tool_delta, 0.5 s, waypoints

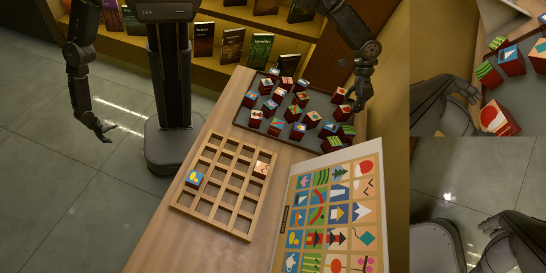R -445 1058 766, 63 61 48, -40 78 -48, 81, tips 13 -10 103, 18 89 104, 3 90 105, -11 90 102, -24 88 86. L 603 668 658, 0 100 0, -9 0 100, 52, tips 13 -7 105, 20 -71 106, 6 -71 105, -8 -34 55, -18 -32 50. Base. Camera 1608, 4 81 59, 100 -4 0

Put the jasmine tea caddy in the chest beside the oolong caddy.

R500500500500500500500t500500500i500500500r500500500 L502500524500499499501t500501500i500500500m500500500r500499499l500500500
